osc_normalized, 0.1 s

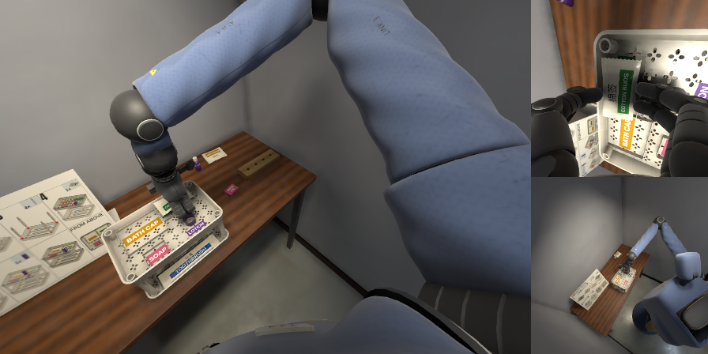R 592 160 183, 30 18 -94, -82 -46 -35, 48, tips 0 -38 163, 15 33 160, -15 33 160. Base. Head -15 47. Camera 134 -24 709, 66 -18 -73, -27 -96 0

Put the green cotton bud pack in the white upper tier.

[-0.003, -0.002, 0.002, 0.000, 0.000, 0.000, 0.28, 0.000, 0.004, -0.010, 0.000, 0.009, 0.013, 0.000, 0.008, 0.013, 0.000, 0.000, 0.000, 0.000, 0.000]
